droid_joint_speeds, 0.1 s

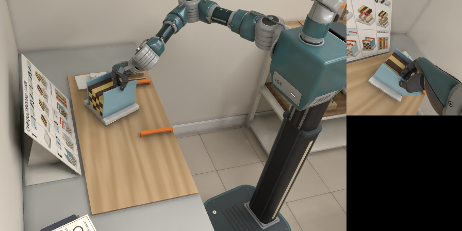R joints 75 70 -90 103 43 -89 112, 520 -422 167, 6 -3 -100, 31 -95 5, 2, tips 15 36 125, 24 55 125, 7 53 125, -10 42 57, -22 41 52. Torso joints 762. Base. Camera 975 659 1128, -41 -61 -68, -87 48 10

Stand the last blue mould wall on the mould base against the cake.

[-0.04, 0.06, 0.01, 0.01, 0.02, 0.15, -0.01, 1.00, 0.000, 0.000, 0.000, 0.000, 0.000, 0.000, 0.000, 0.000, 0.000, 0.000, 0.000, 0.000, 0.000, 0.000, 0.000, 0.000, 0.000, 0.000, 0.00]
